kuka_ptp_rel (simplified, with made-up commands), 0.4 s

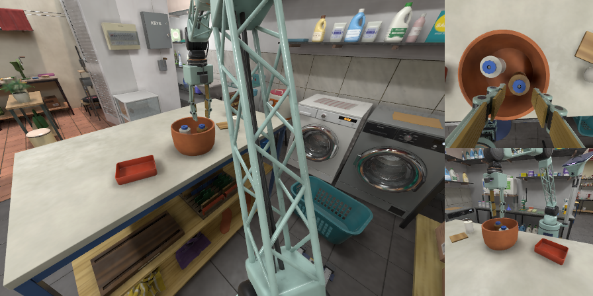R joints 28 27 83 0 69 162, 730 -376 196, 0 0 -100, -18 -98 0, 60. Torso joints 144. Camera 43 147 527, 60 -59 -53, -70 -71 0

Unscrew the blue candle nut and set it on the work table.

PTP_REL {A1 -0.03, A2 0.50, A3 0.47, A4 -0.05, A5 -0.88, A6 1.39}
GRIP(49.2)
